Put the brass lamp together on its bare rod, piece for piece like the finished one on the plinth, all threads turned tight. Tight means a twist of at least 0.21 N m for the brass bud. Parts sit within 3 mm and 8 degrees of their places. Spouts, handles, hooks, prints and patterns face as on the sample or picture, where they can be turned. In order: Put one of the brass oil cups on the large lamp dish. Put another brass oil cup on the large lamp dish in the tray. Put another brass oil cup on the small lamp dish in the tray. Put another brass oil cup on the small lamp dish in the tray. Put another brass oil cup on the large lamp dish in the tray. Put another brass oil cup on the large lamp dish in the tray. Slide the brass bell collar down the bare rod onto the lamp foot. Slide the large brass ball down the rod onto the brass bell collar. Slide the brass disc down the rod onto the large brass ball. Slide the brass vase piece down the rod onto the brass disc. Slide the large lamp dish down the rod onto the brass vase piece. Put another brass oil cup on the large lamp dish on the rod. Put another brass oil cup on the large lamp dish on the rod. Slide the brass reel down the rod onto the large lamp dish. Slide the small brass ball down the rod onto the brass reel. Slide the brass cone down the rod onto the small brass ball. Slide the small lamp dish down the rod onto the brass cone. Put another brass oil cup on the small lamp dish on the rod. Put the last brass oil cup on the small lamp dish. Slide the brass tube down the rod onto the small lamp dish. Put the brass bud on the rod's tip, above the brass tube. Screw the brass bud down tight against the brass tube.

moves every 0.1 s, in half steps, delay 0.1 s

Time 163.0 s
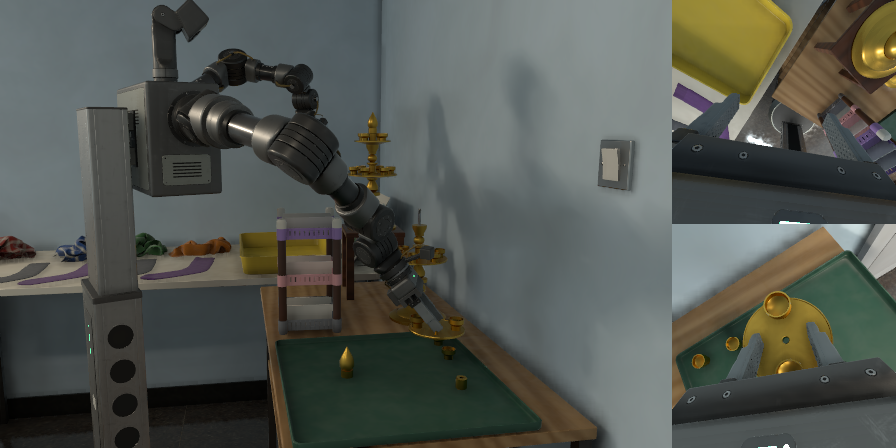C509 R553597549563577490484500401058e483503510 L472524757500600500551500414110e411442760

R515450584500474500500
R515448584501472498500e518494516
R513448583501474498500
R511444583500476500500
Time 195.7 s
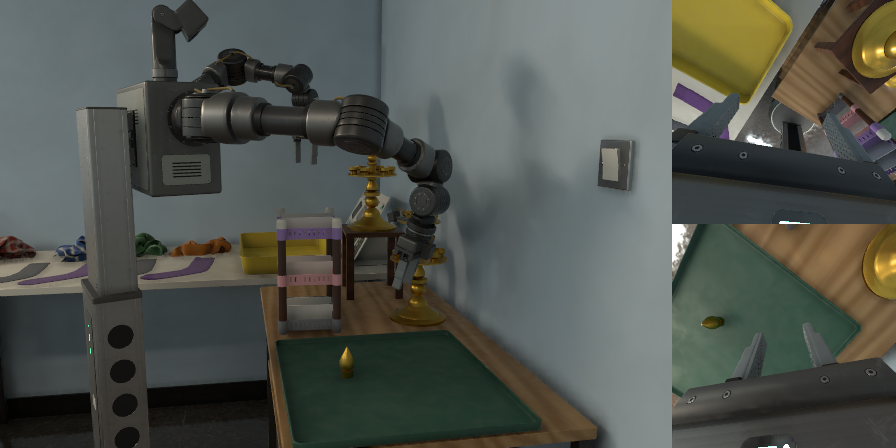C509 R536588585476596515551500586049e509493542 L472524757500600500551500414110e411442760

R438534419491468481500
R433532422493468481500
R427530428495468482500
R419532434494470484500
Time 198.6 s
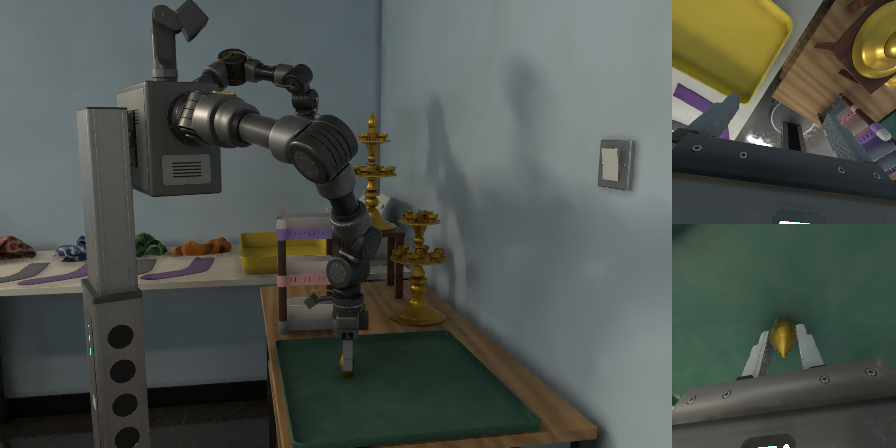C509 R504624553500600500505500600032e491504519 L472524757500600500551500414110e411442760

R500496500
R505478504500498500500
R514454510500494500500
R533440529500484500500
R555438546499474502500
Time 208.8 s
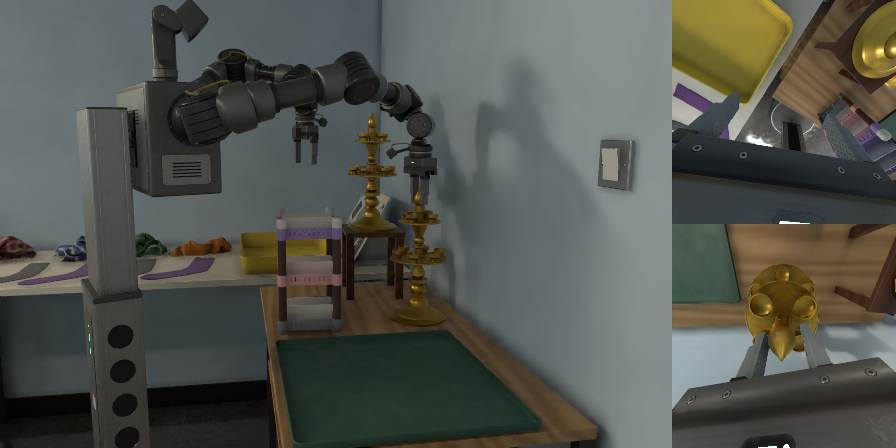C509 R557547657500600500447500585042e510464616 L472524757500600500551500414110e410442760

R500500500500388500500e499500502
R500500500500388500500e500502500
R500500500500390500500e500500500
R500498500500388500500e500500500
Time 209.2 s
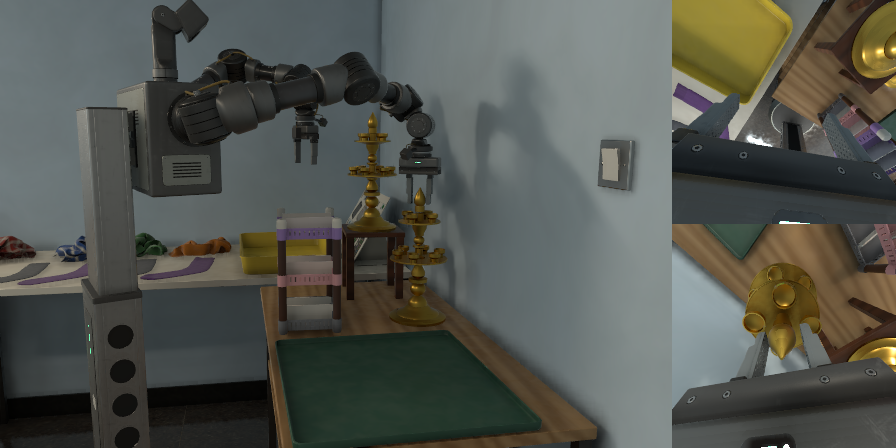C509 R557547657500600500404500529042e510464616 L472524758500600500551500414110e410442760

R498500499500388500500e500500500
R500500500500390500500e499500502
R500500500500390500500
R500498500500390500500
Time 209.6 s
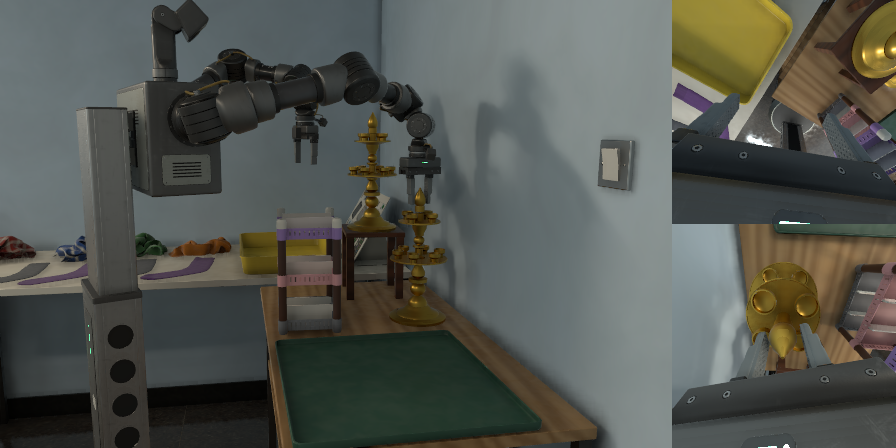C509 R557547657500600500413500450042e510464616 L472524757500600500551500414110e411442760

R498498499500396500500
R498498499500436500500
R500500500500476500500
hold
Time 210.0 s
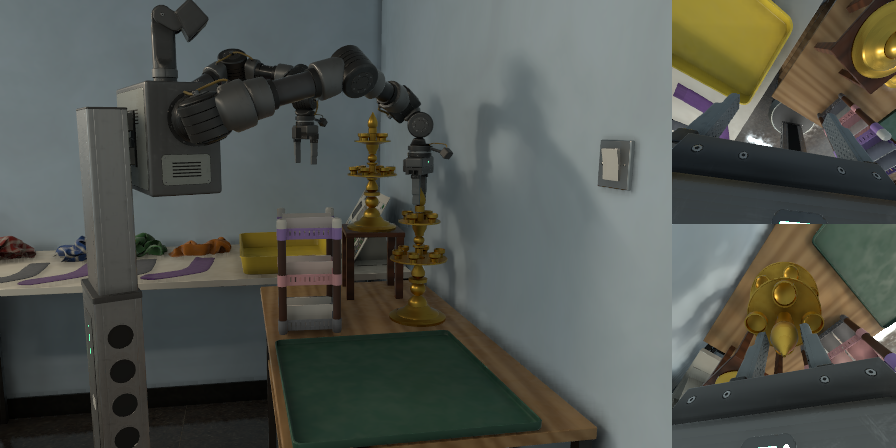C509 R557547657500600500457500410042e508460617 L472524757500600500551500414110e411442760

R501502498500500500460
R501500498500502500460
R498498499500502500460
R498498499500500500462
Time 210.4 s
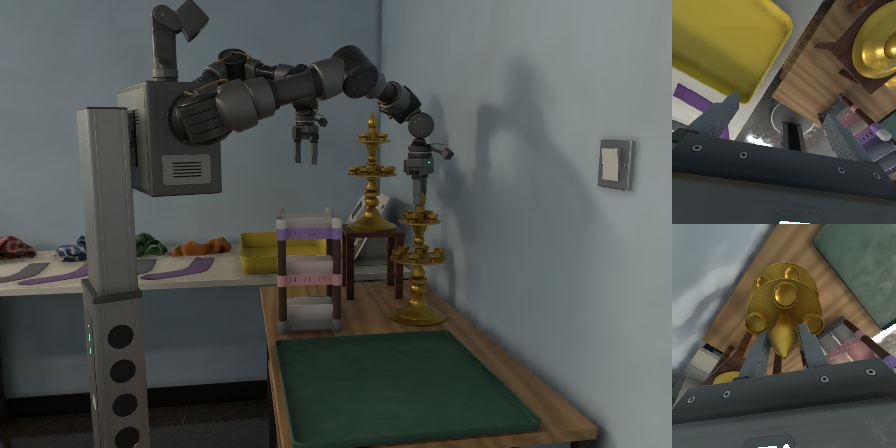C509 R557547657500600500456500410033e508460617 L472524757500600500551500414110e411442760

hold
hold
R499498502500508500500
R499500502500546500500
R499500502500586500500
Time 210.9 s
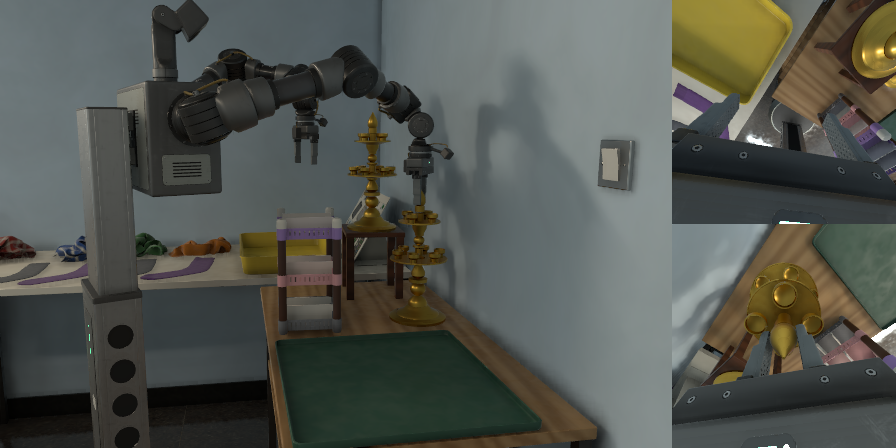C509 R557547657500600500452500413032e508460617 L472524757500600500551500414110e411442760

R499500502500608500500
R498500501500612500500
R498500501500612500500
R498500501500610500500
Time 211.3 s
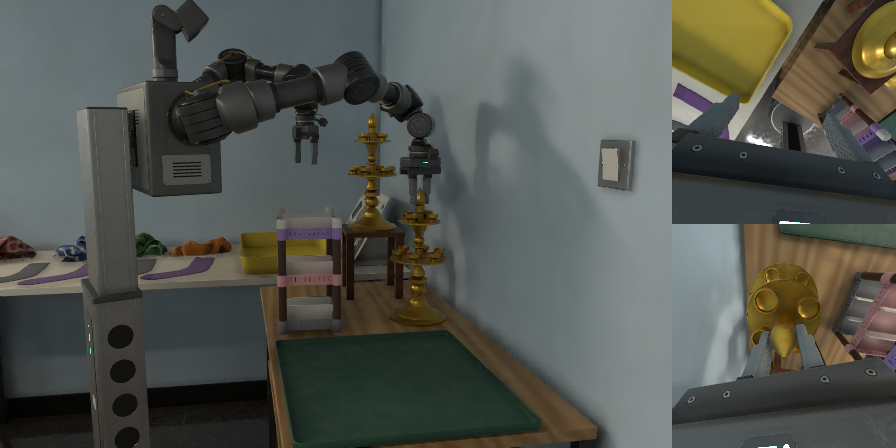C509 R557547657500600500404500471032e510465617 L472524757500600500551500414110e411442760

R498500501500610500500
R496500501500612500500e502508499
R496500501500612500500
R496500501500612500500e501500498
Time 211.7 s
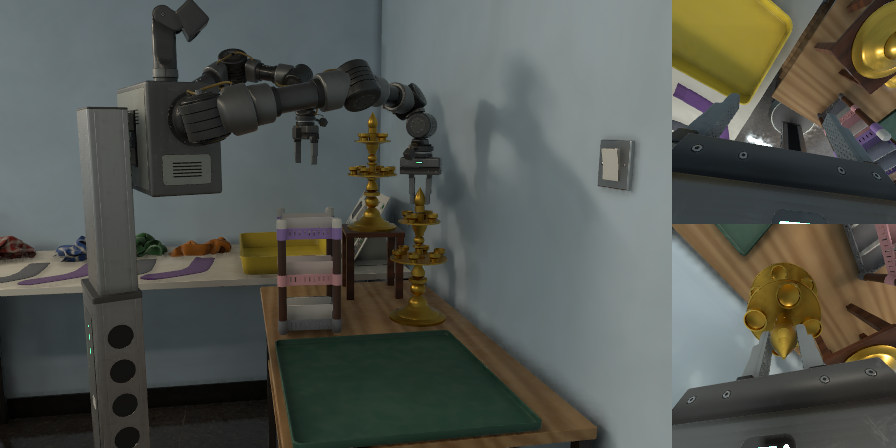C509 R557547657500600500408500540032e510468617 L472524757500600500551500414110e411442760

R496500501500612500500e500498500
R496500501500612500500e500498500
R495500503500612500500e500500500
R495500503500612500500e500498500
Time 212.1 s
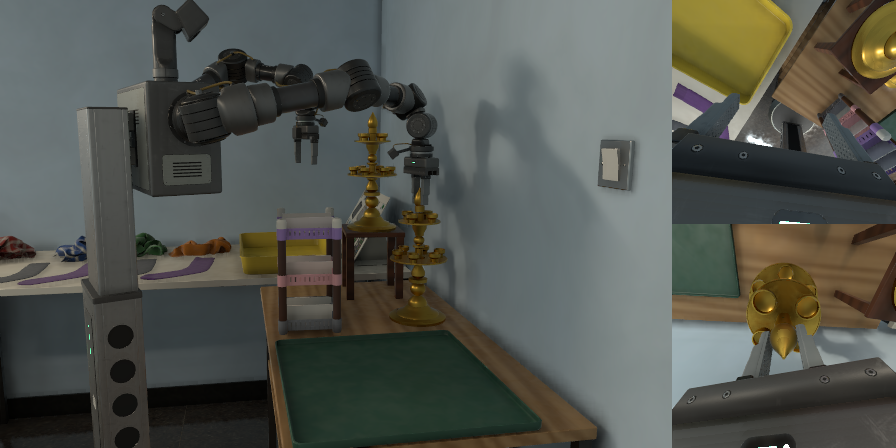C509 R558547656500600500466500594032e510468617 L472524757500600500551500414110e411442760

R495500503500610500500e501498498
R495500503500610500500e500498500
R495500503500612500500e500500500
R495500503500612500500e500500500
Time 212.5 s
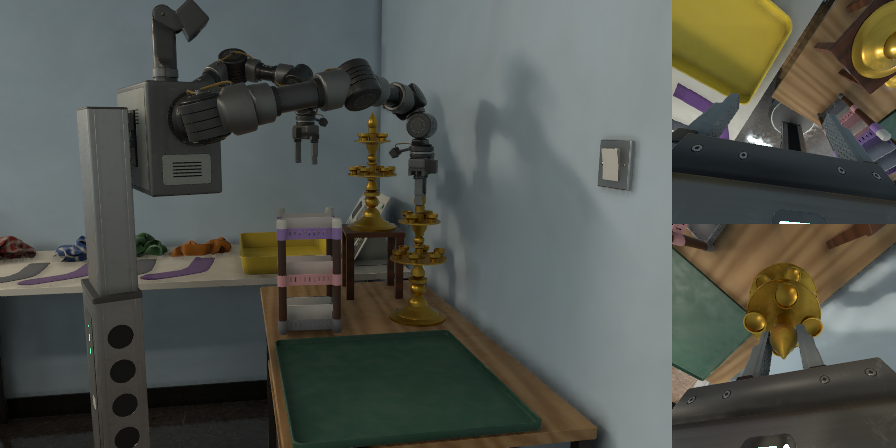C509 R558547656500600500546500589032e510467616 L472524757500600500551500414110e411442760

R494500505500610500500e499502502
R494500505500610500500e499500502
R494500505500610500500e499500502
R496500505500612500500e499500502
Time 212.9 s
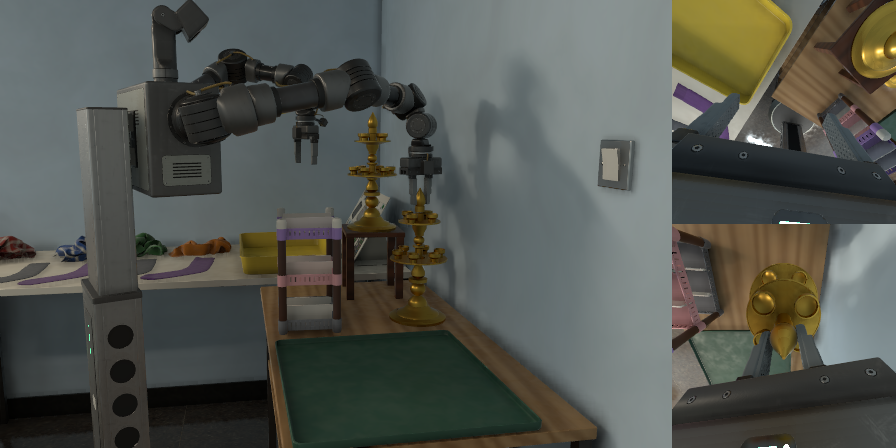C509 R557547656500600500596500528032e511468616 L472524757500600500551500414110e410442760

R496500505500612500500e499502502
R496500505500610500500e499500502
R496500505500612500500e499500502
R496500505500612500500e499502502
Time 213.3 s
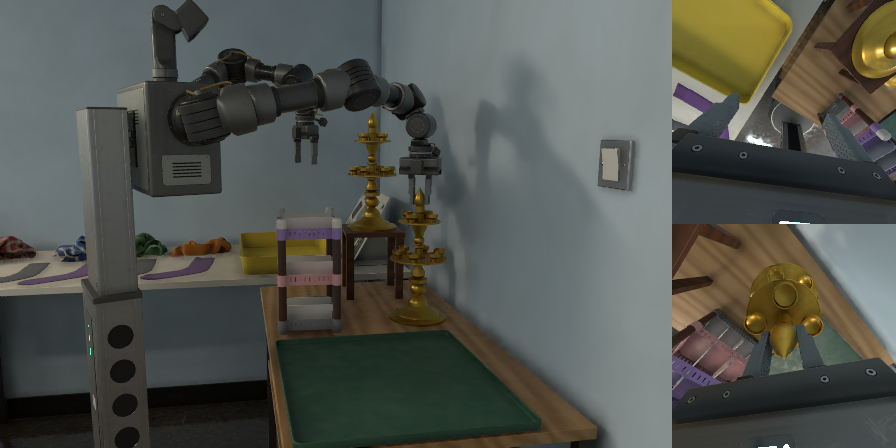C509 R557547656500600500586500450032e511468616 L472524757500600500551500414110e411442760

R499500504500610500500e499504502
R499500504500612500500e499504502
R499500504500612500500
R499500504500606500500
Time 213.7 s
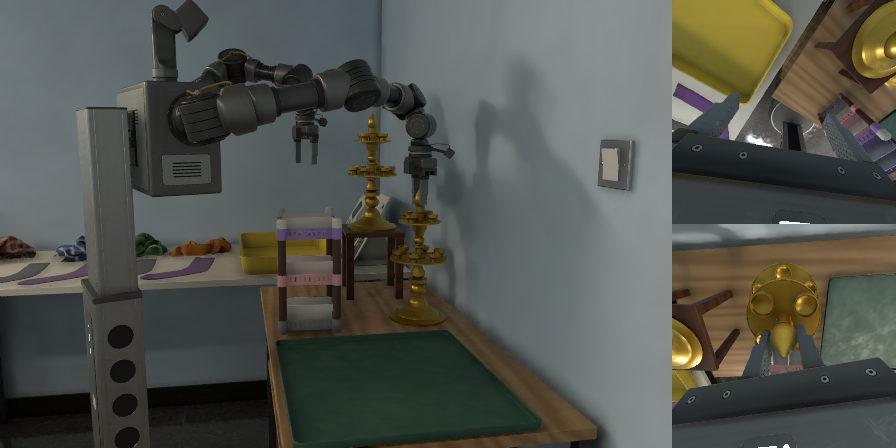C509 R557547656500600500523500403032e511468617 L472524757500600500551500414110e410442760

R499500504500566500500
R499500504500524500500
hold
hold
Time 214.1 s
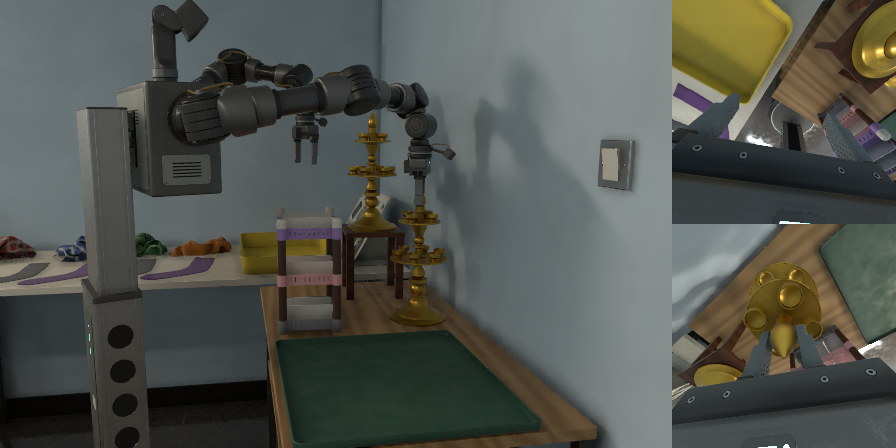C509 R557547656500600500473500404032e511471618 L472524757500600500551500414110e410442760

R499498502500500500510
hold
hold
R498500501
R498500499500492500500
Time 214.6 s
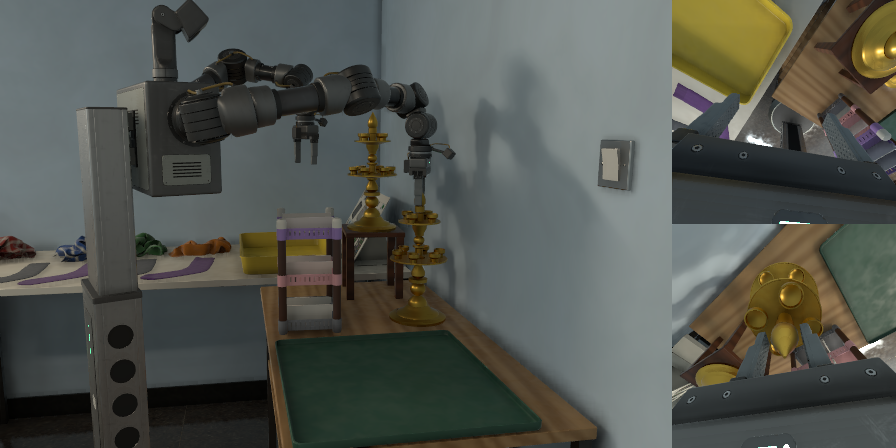C509 R557547657500600500473500404042e511471618 L472524757500600500551500414110e410442760

R501500498500454500500e498484491
R501500498500414500500
R500498500500394500500
R499498502500390500500
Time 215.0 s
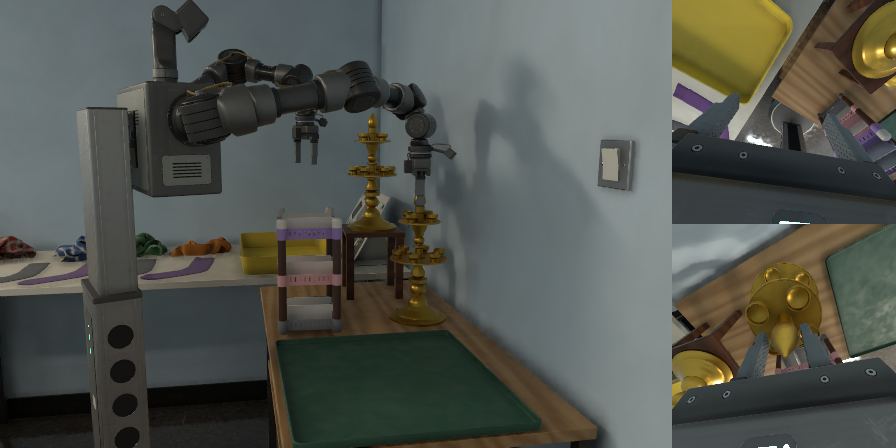C509 R557547657500600500504500400042e510468617 L472524757500600500551500414110e410442760

R500500500500390500500
R498502499500390500500
R500500500500390500500e499492496
R500498500500390500500
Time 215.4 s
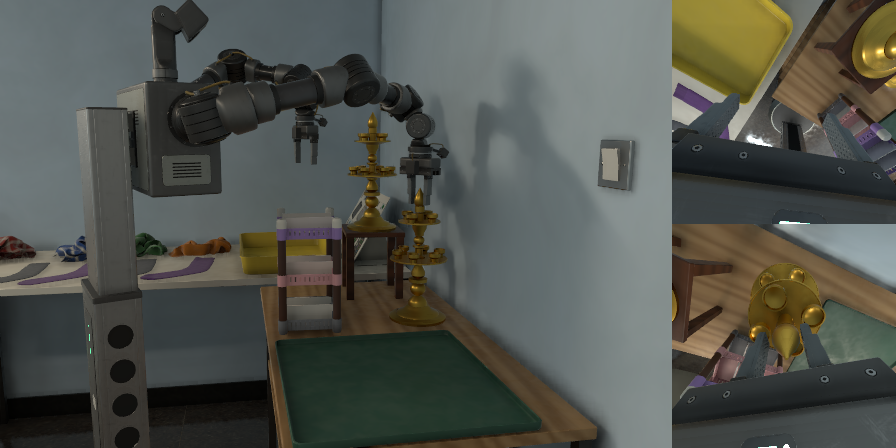C509 R557547657500600500576500435042e510464616 L472524758500600500551500414110e410442760

R500500500500388500500e501502498
R498500499500388500500
R500500500500390500500e501502498
R500498500500390500500e501504502
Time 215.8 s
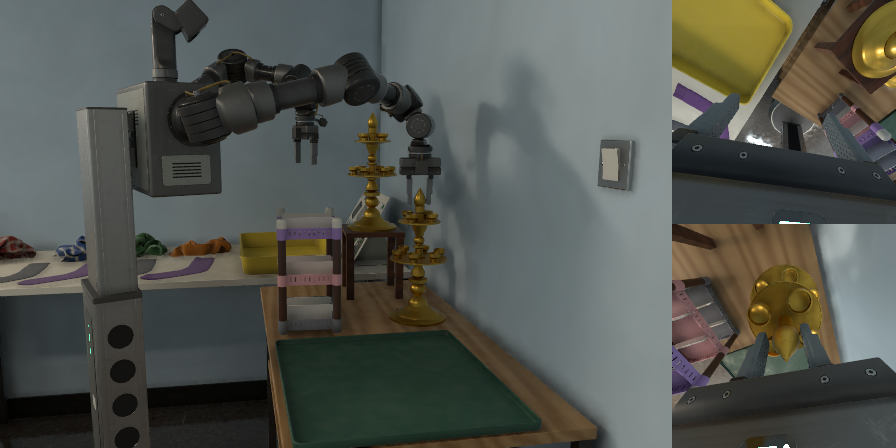C509 R557547657500600500598500521042e510464616 L472524757500600500551500414110e410442760

R501500498500390500500
R500500500500388500500e500500500
R500500500500390500500e501504498
R500500500500392500500e500502500
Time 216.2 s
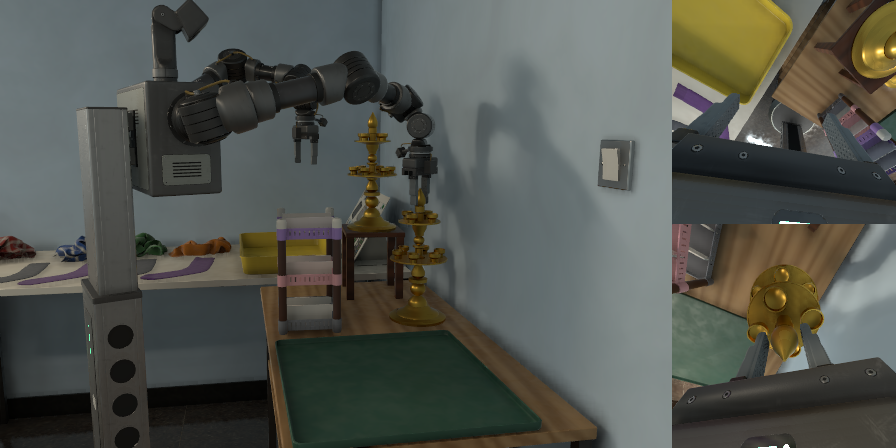C509 R557547657500600500560500580042e510464616 L472524757500600500551500414110e411442760

R500500500500388500500e500500500
R500498500500388500500e500502500
R498500499500390500500e500500500
R498500499500390500500e501500498
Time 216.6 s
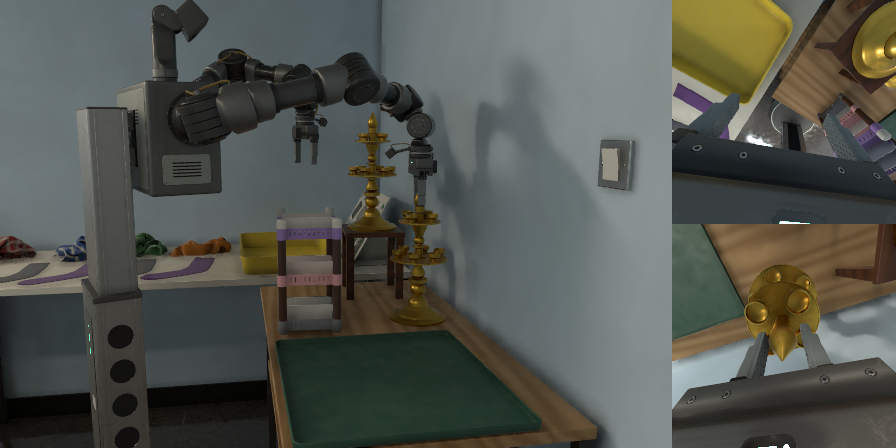C509 R557547657500600500484500599042e510464616 L472524757500600500551500414110e411442760

R500500500500390500500e500502500
R500500500500388500500e500502500
R500500500500388500500e500502500
R500498500500388500500e500500500
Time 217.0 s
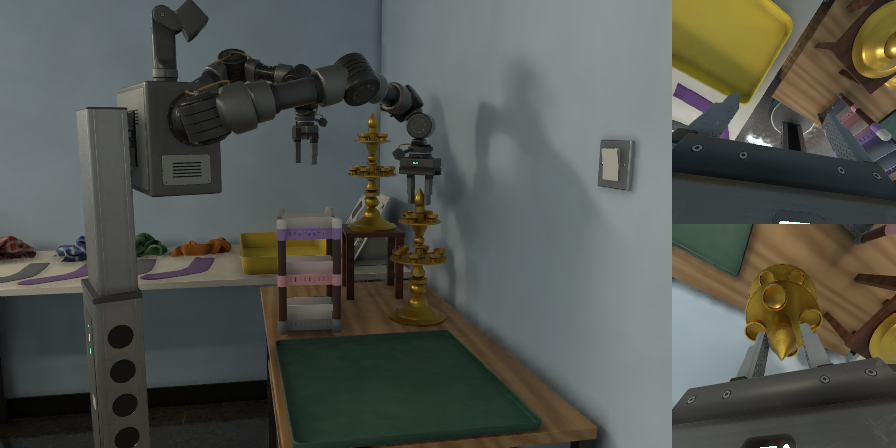C509 R557547657500600500417500556042e510464616 L472524757500600500551500414110e410442760

R500500500500390500500
R500500500500390500500e499496498
R500498500500390500500e499498496
R500498500500390500500
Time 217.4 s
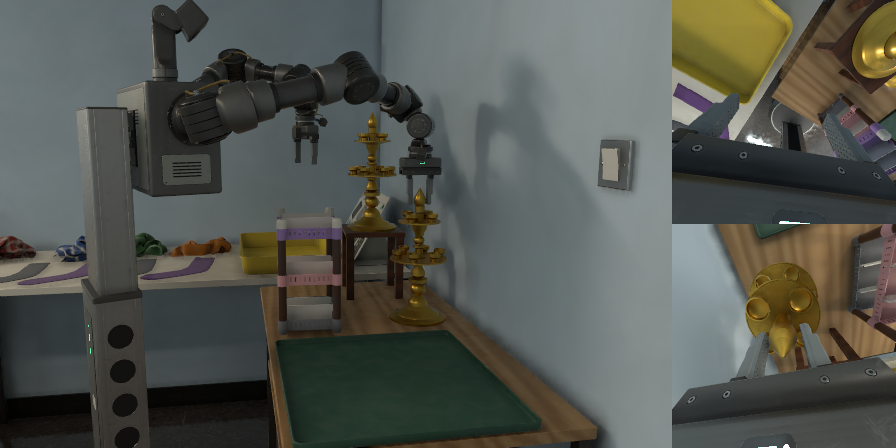C509 R557547657500600500405500469042e510464616 L472524757500600500551500414110e410442760

R500500500500388500500
R498500499500396500500
R498500499500434500500
hold
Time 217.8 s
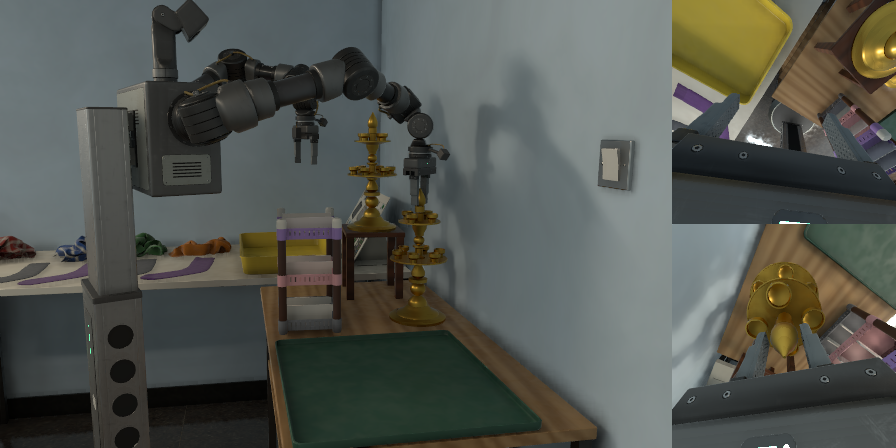C509 R557547657500600500447500415042e508460616 L472524757500600500551500414110e410442760

R500500500500496500500
R501500498500500500460
R500500500500500500460
R500500500500502500460
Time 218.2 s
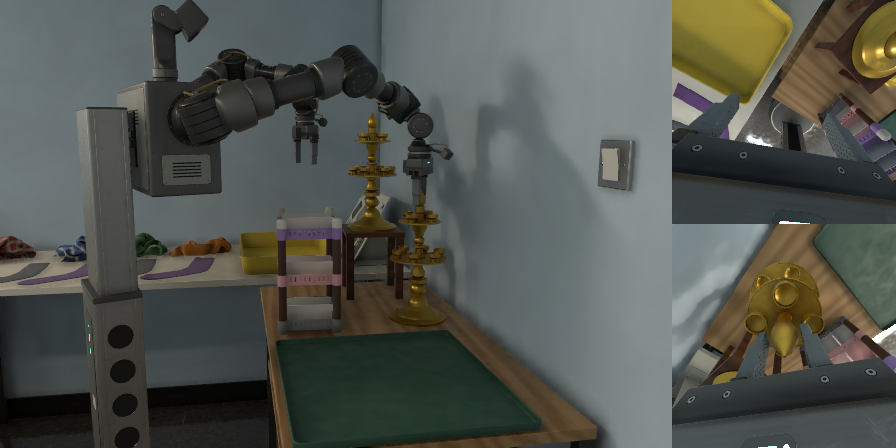C509 R557547657500600500457500410042e508459617 L472524757500600500551500414110e410442760

R500500500500500500465
hold
hold
R499500502500508500500
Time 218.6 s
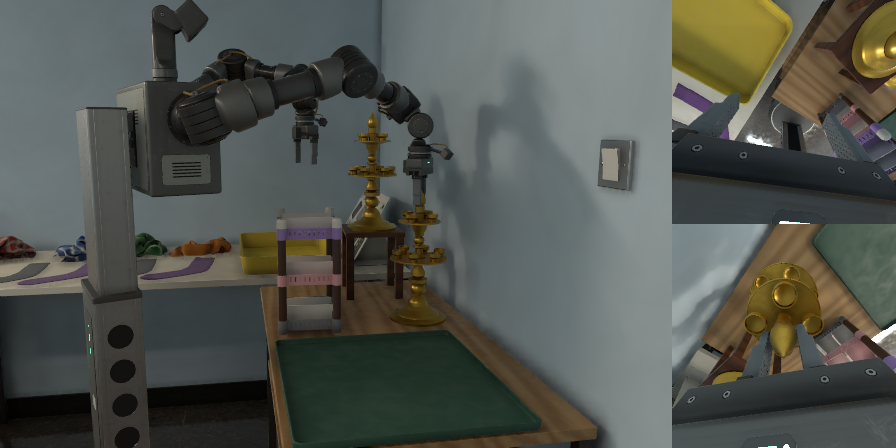C509 R557547657500600500457500410032e508459617 L472524757500600500551500414110e411442760

R499500502500546500500
R499500502502586501500
R500500500502606501500
R500500500500612500500
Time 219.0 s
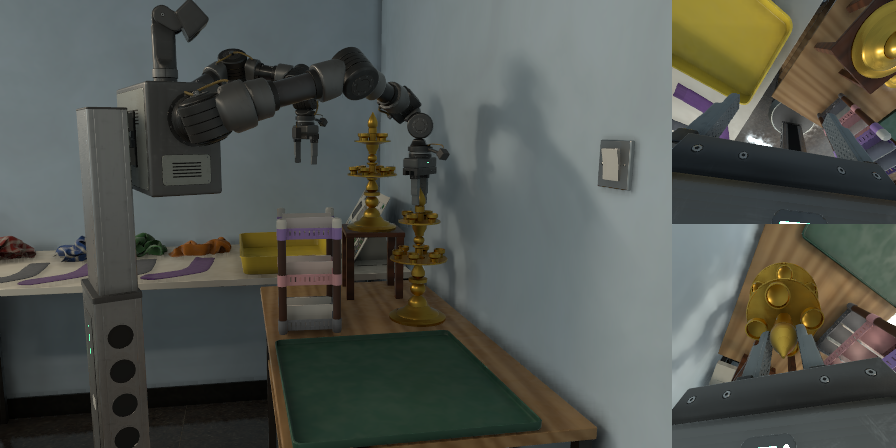C509 R557547657500600500431500428032e509461617 L472524757500600500551500414110e411442760

R498500499500612500500
R498500499500610500500
R498500499500612500500
R496500499501610498500e504508493
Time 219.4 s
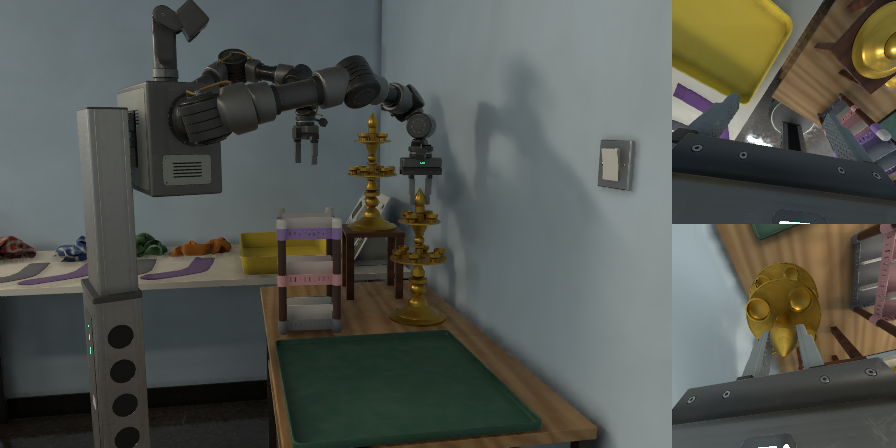C509 R557547657500600500400500501032e510466617 L472524758500600500551500414110e410442760

R496500501501610498500
R496500501500610500500e501502496
R494500500500612500500e501498498
R494500500500610500500e501498496
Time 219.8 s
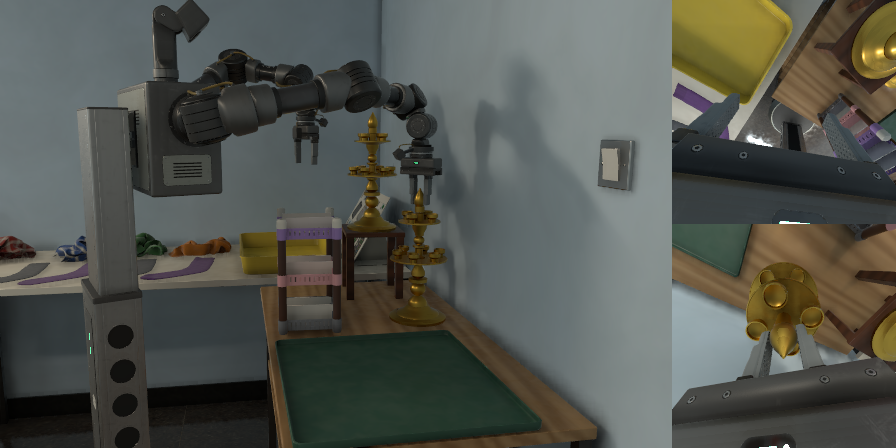C509 R558547657500600500440500580032e510468617 L472524757500600500551500414110e411442760

R494500500500610500500e501498496
R493500502500610500500e500498500
R493500502500610500500e501502498
R493500502500610500500e501502498
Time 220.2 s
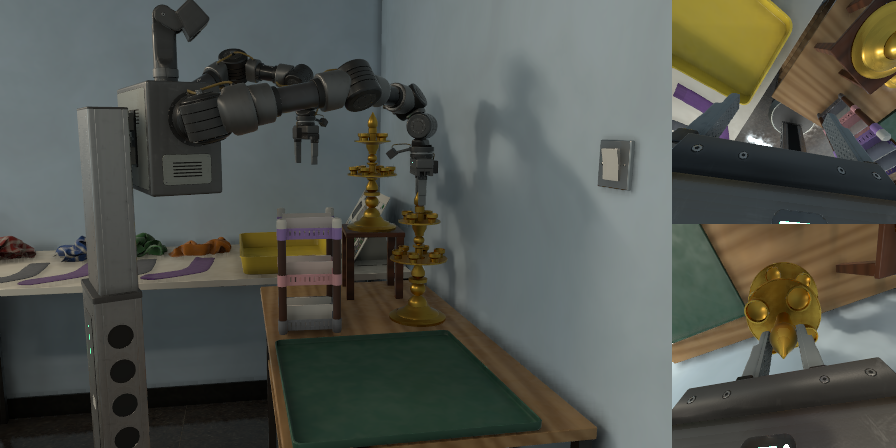C509 R558547656500600500517500598032e511468617 L472524757500600500551500414110e411442760

R493500504500610500500e500500500
R493500504502610501500e501496498
R494500505502610501500e500498500
R494500505502610501500e500498500
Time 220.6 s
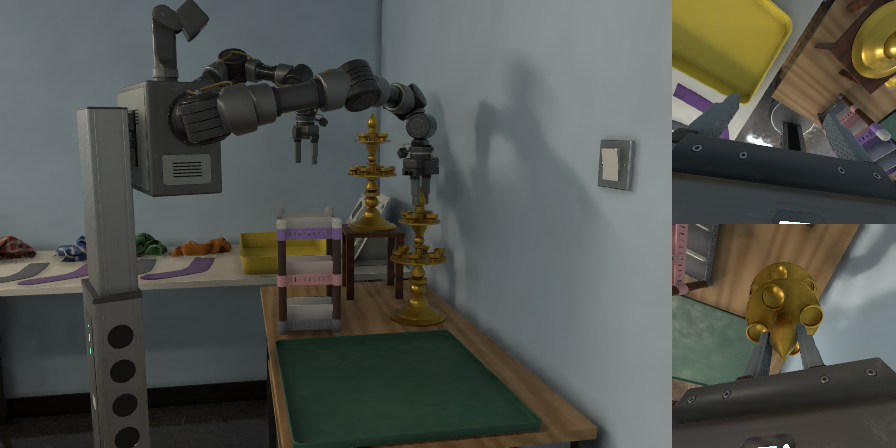C509 R558547656500600500584500554032e510468617 L472524757500600500551500414110e411442760

R494500505502610501500
R496500507502610501500e501500498
R496500507502610501500e501496498
R496500505500610500500e498494499
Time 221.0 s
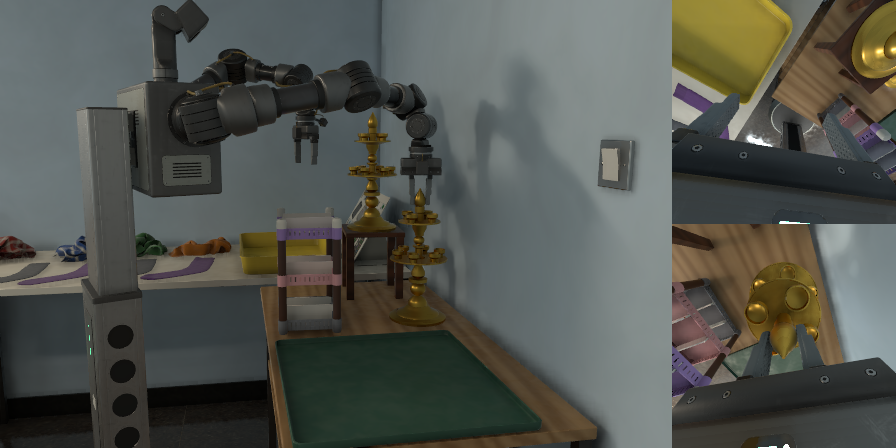C509 R557547656500600500599500487032e511468617 L472524757500600500551500414110e411442760

R498500506500610500500
R498500506501610498500e501500498
R498500506501610498500
R499500504501610498500e502502501
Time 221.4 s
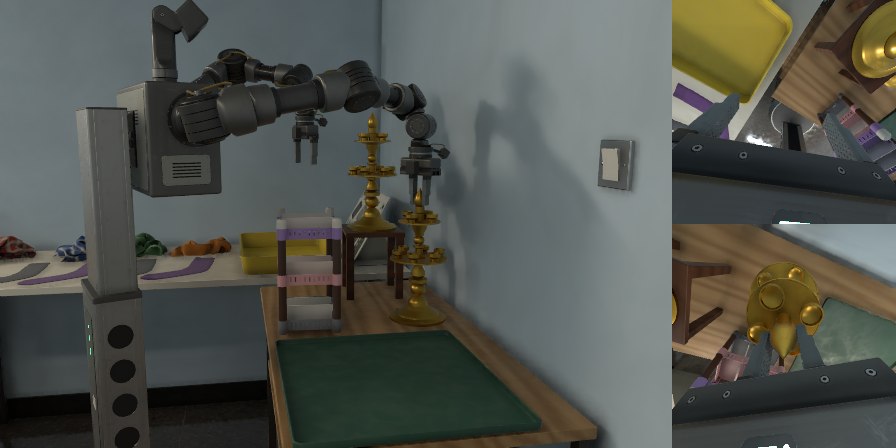C509 R557547656500600500559500419032e511468617 L472524757500600500551500414110e410442760

R501500504500610500500
R501500504500604500500e499506502
R501500504500566500500
hold
